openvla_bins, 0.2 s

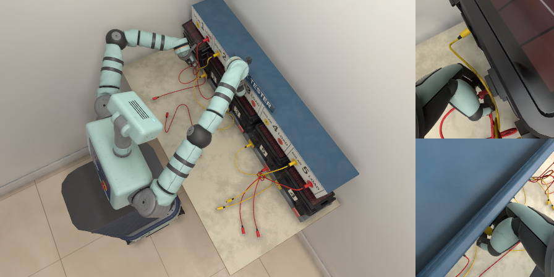R 123 -223 1208, -22 -23 95, 45 84 30, 0, tips 13 35 91, 16 42 92, 5 38 53. L -71 -390 1470, 56 53 64, 51 39 -77, 2, tips 14 -28 91, 15 -47 92, 5 -38 52. Base. Camera 1265, 2 -38 -93

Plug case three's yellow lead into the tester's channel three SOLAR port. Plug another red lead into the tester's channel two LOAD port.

129 128 130 135 142 130 0 128 128 128 128 128 128 128 128 128 128 128 128 128 128 128 0 128 128 128 128 128 128 128 128 128 128 128 128
